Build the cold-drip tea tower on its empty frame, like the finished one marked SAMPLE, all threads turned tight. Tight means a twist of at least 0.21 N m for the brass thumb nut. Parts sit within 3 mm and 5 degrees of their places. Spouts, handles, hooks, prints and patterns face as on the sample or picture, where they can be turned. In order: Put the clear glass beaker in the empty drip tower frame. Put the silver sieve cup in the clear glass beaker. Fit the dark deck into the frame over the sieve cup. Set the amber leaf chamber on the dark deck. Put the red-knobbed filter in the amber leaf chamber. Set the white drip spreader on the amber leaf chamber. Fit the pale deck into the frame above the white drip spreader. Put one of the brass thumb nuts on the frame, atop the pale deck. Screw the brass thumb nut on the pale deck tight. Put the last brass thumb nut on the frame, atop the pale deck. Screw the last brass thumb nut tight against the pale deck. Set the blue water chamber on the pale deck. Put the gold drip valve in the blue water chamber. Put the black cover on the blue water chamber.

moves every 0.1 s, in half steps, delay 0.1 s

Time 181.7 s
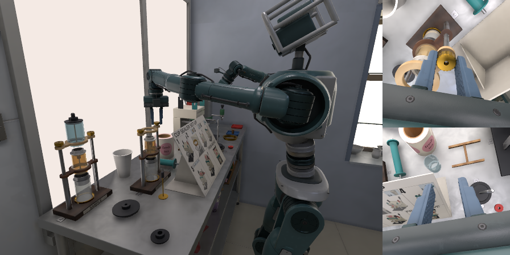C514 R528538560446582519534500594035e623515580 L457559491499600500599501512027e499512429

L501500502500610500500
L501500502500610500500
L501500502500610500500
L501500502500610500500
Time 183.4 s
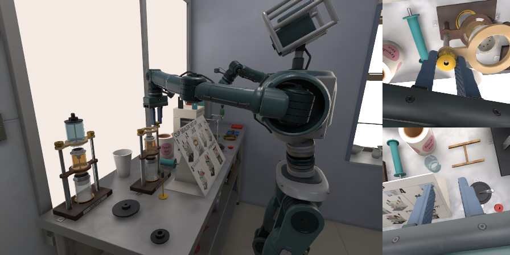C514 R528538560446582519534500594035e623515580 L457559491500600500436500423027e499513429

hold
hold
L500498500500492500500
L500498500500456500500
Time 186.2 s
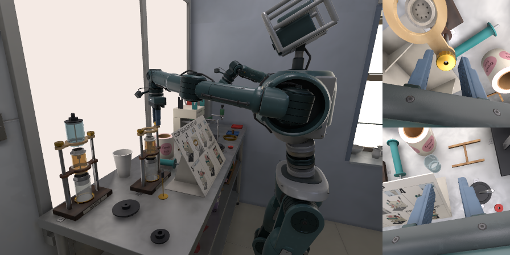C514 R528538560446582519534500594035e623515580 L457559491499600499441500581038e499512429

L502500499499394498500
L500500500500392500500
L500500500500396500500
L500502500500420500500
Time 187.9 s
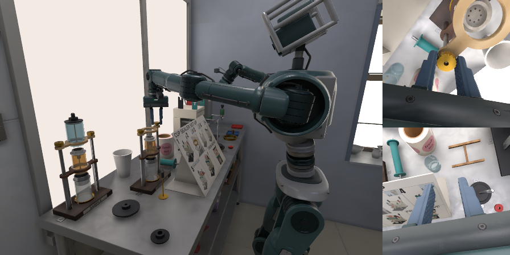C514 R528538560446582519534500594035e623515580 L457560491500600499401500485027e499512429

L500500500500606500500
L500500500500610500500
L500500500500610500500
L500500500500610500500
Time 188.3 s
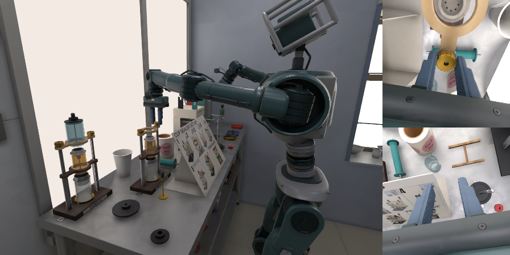C514 R528538560446582519534500594035e623515580 L457560491500600499414500551027e499512429

L500500500500610500500
L500500500500610500500
L500500500500610500500
L500500500500610500500
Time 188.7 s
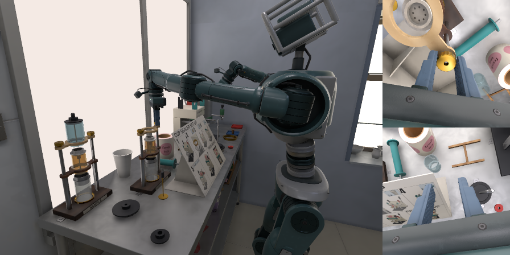C514 R528538560446582519534500594035e623515580 L457560491500600499476500597027e499512429

L500500500500610500500
L500500500500610500500
L500500500500610500500
L500498500500610500500
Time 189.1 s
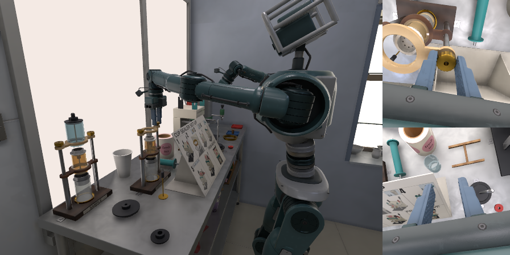C514 R528538560446582519534500594035e623515580 L457560491500600500561501579027e499513429

L500498500500610500500
L500498500501610502500
L500498500501610502500
L500498500500610500500
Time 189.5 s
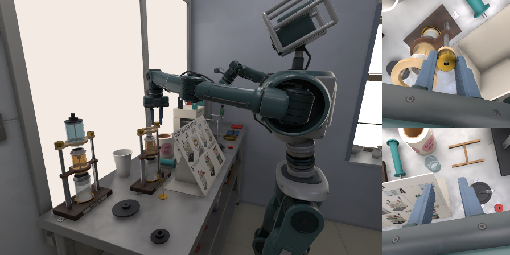C514 R528538560446582519534500594035e623515580 L457560491499600500598501521027e499513428

L500498500500608500500
L500498500500610500500
L500498500500610500500
L500498500500610500500
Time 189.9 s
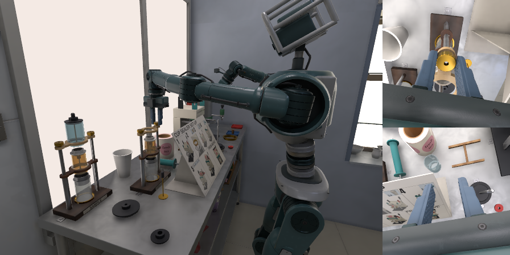C514 R528538560446582519534500594035e623515580 L457560491500600500584500446026e499513428

L500498500500610500500
L500498500500610500500
L500498500500610500500
L500498500500610500500
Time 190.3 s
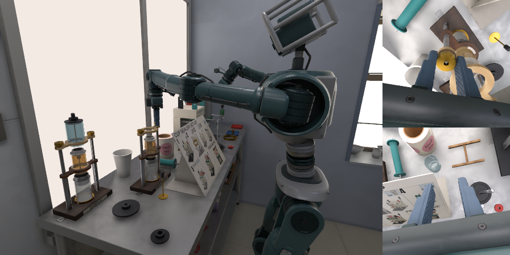C514 R528538560446582519534500594035e623515580 L457560491500600500510500400026e499513429

L500498500500610500500
L500498500500602500500
L500498500500566500500
hold
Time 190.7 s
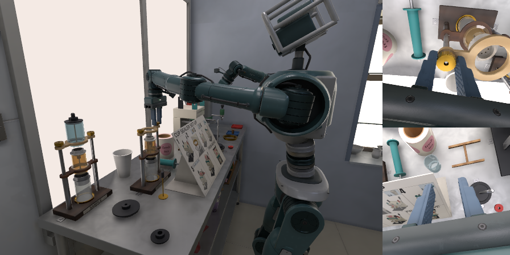C514 R528538560446582519534500594035e623515580 L457560491500600500445500416026e499513429

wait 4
L500496500
hold
hold
L500496500501502502511
hold
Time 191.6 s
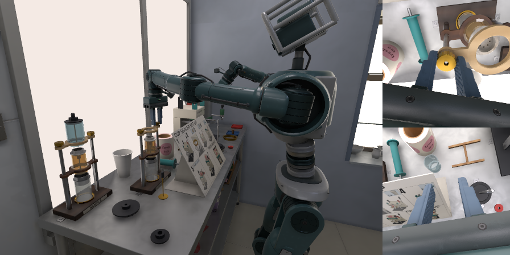C514 R528538560446582519534500594035e623515580 L457560491500600500437500423026e499513429

L502496499500500500500
hold
L501502502500476500500
L500502500500436500500
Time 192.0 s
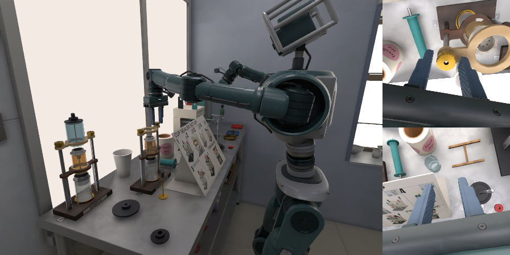C514 R528538560446582519534500594035e623515580 L457559491500600500436500423037e499513429

L500502500500406500500
L500500500502396499500
L500500500502394499500
L500500500500392500500
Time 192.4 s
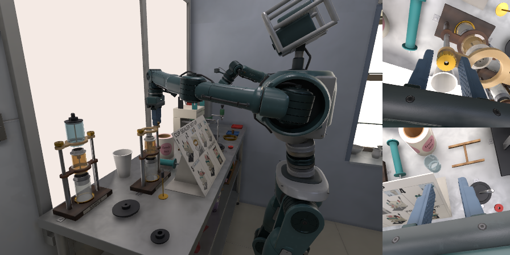C514 R528538560446582519534500594035e623515580 L457559491500600500489500401037e499513429

L500500500500392500500
L500500500500392500500
L497500499500392500500
L497500499500392500500
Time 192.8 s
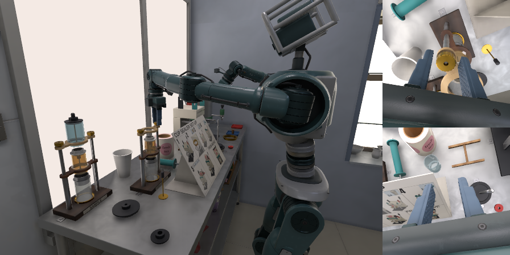C514 R528538560446582519534500594035e623515580 L458559491499600500562501422037e499513428

L500500500500394500500
L500500500500394500500
L500500500500392500500
L500500500500394500500
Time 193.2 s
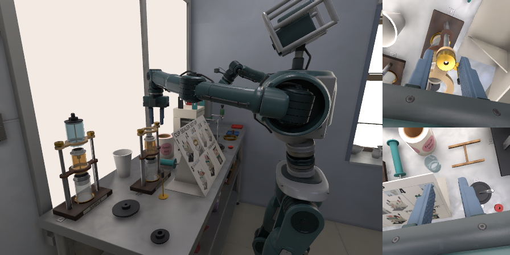C514 R528538560446582519534500594035e623515580 L457559491499600500599501488037e499513429

L500500500500394500500
L500500500502394499500
L502500499502392499500
L502500499500392500500
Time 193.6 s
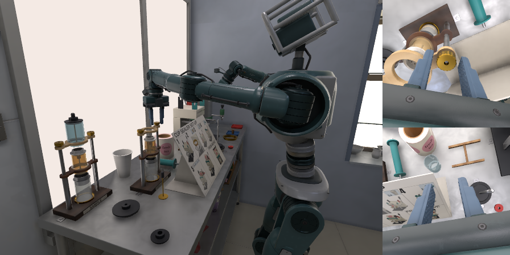C514 R528538560446582519534500594035e623515580 L457559491499600500580501560037e499512429

L500500500500392500500
L500500500500394500500
L500500500500394500500
L500500500499392498500
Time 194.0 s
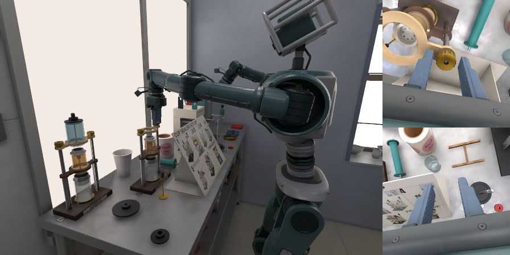C514 R528538560446582519534500594035e623515580 L457559491499600500505501600037e499512429

L500500500499392498500
L500500500500394500500
L500500500500394500500
L500500500500392500500
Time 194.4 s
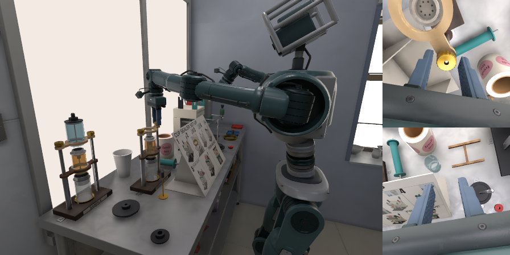C514 R528538560446582519534500594035e623515580 L457559491500600499441501581037e499512429

L500500500500392500500
L501500502500394500500
L500500500500408500500
L500502500500434500500
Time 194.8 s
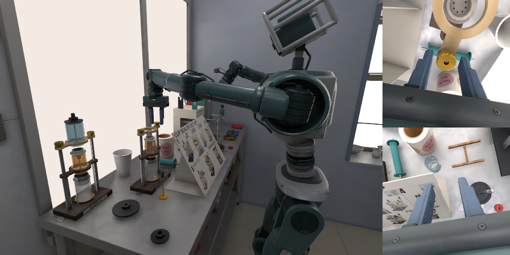C514 R528538560446582519534500594035e623515580 L457559491500600500400500508037e499512429

L500502500500462500500
hold
hold
L502500499500500500500
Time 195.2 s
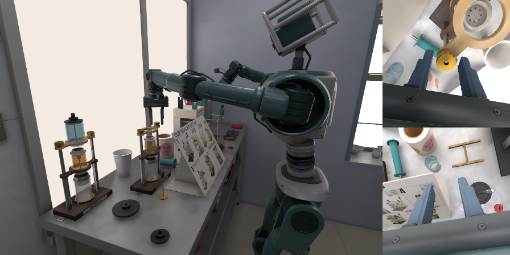C514 R528538560446582519534500594035e623515580 L457560491500600500401500484037e499512429

hold
hold
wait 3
L498500501
L498502501
